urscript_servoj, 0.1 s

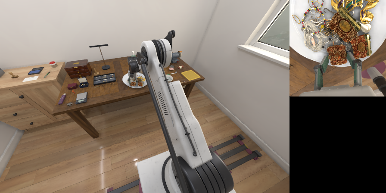R joints -2 60 125 4 92 33, 849 47 27, -3 7 -100, -51 -86 -5, 63. Torso joints 269. Camera 56 175 685, 65 -21 -73, -31 -95 0
servoj([-0.0346, 1.0447, 2.1731, 0.0740, 1.5976, 0.5734])
rq_move(128)
set_torso([0.269])

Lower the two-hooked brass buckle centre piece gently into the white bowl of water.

rq_move(139)
